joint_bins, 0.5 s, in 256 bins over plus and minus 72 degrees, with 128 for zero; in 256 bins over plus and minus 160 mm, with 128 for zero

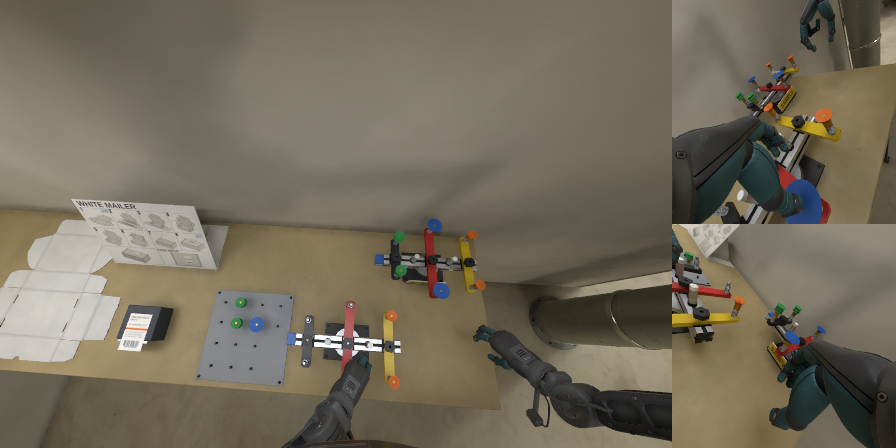R joints -42 102 -49 119 -78 -39 147, 156 -427 1053, 1 0 -100, 93 38 1, 38, tips 15 20 124, 24 73 126, 6 74 125, -10 40 66. L joints -37 19 -57 118 -37 -51 26, 99 -47 1039, -2 3 -100, -78 63 4, 65, tips 15 -7 124, 24 -87 125, 7 -87 125, -10 -40 66. Torso joints 695. Base. Camera 219 -3 1836, 40 -2 -92, -5 -100 0

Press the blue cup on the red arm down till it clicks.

128 128 128 128 128 128 128 101 128 128 128 128 128 128 128 128 128 128 128 128 128 127 128 129 128 127 127 172 128 131 128 128 128 128 128 128 128 128 128 128 128 128 128 128
